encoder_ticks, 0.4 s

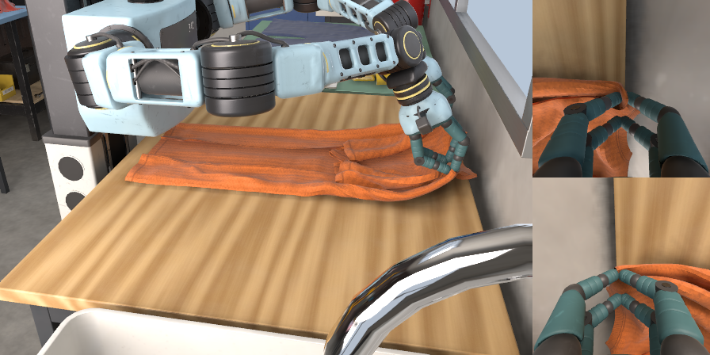R joints 100 28 -99 84 -106 70 59, 635 -110 925, 50 0 -87, -87 -1 -50, 0, tips 19 -10 129, 19 4 127, -19 5 127, -19 -5 127. L joints 103 27 -104 83 -103 67 60, 637 111 925, 50 0 -87, 87 0 50, 0, tips 18 10 129, 19 -6 128, -19 -5 127, -19 5 127. Torso joints 604. Base. Camera 498 -976 1335, -19 86 -47, 98 21 -1
3186,2369,919,2998,836,2844,2723,0,19,-10,129,19,4,127,-19,5,127,-19,-5,127,3224,2360,864,2992,875,2810,2732,0,18,10,129,19,-6,128,-19,-5,127,-19,5,127,604,0,0,2048

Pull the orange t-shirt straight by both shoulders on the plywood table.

3173,2355,919,2966,845,2839,2710,0,19,12,117,19,-22,108,-19,-22,107,-19,22,107,3211,2343,864,2957,886,2809,2710,0,18,-12,117,19,23,107,-19,22,108,-19,-22,108,604,0,0,2048
